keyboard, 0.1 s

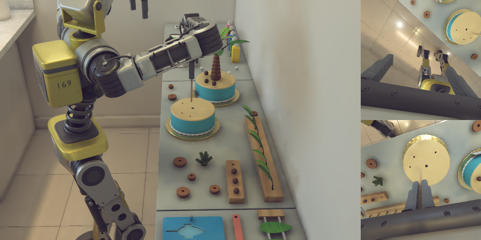R 35 754 1503, 0 100 -1, 1 1 100, 6. L -170 566 1694, 0 100 0, 46 0 -89, 110. Base. Camera 1001, -1 54 84, 100 1 0

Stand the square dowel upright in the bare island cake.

B 21 0 0.4
